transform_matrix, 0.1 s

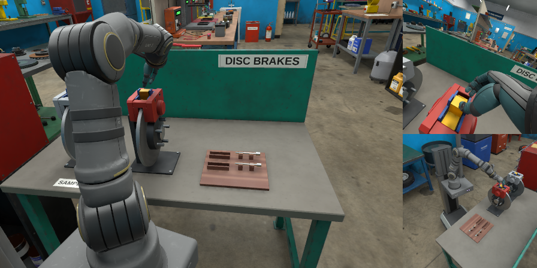R 528 232 1079, -5 45 -89, 97 23 6, 23, tips 13 23 104, 18 59 105, 4 59 105. Base. Camera -165 -263 1350, 79 34 -50, 38 -92 -3
matrix: -0.226 0.972 -0.055 0.528 0.862 0.226 0.454 0.232 0.453 0.056 -0.890 1.079; gripper: 0.023; thumb: 0.013 0.023 0.104; index: 0.018 0.059 0.105; middle: 0.004 0.059 0.105
base: 0.000 0.000 0.000

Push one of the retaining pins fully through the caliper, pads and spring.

matrix: -0.211 0.977 -0.027 0.538 0.866 0.200 0.459 0.172 0.453 0.074 -0.888 1.080; gripper: 0.024; index: 0.018 0.058 0.104; middle: 0.004 0.058 0.105
